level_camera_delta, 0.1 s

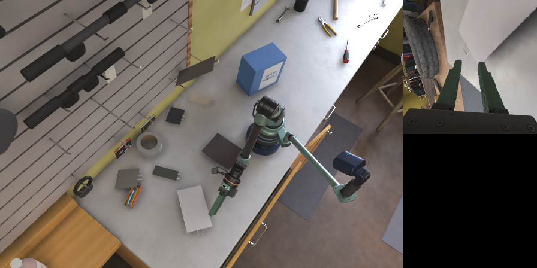R 127 1367 444, -45 58 -68, 42 81 41, 28. Camera 1448, 5 86 51, 100 -6 0

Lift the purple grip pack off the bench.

R508510511487495518500
